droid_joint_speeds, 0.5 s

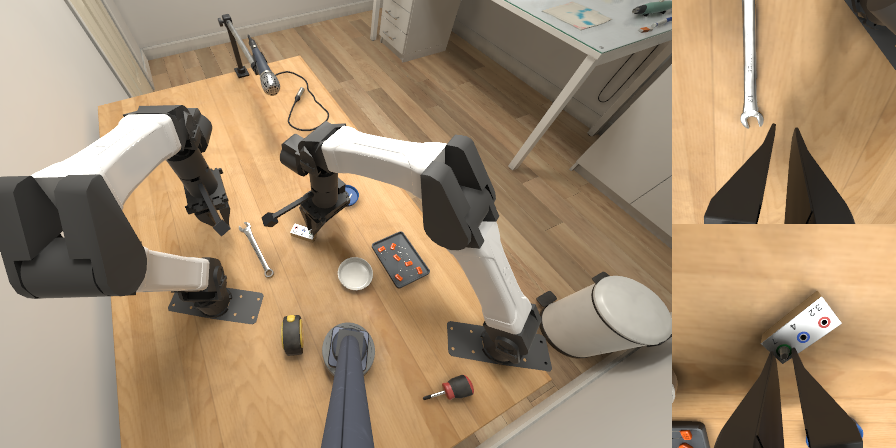R joints 60 43 66 70 91 100, 257 121 32, 2 1 -100, 64 77 2, 15. L joints -10 -20 129 70 89 22, 203 307 85, 1 -1 -100, -54 84 -2, 16. Camera -92 10 631, 53 8 -85, 15 -99 0

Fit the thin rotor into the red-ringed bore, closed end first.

[0.00, -0.01, -0.20, 0.23, 0.00, 0.00, 0.80, 0.00, 0.00, 0.00, 0.00, 0.00, 0.00, 0.79]
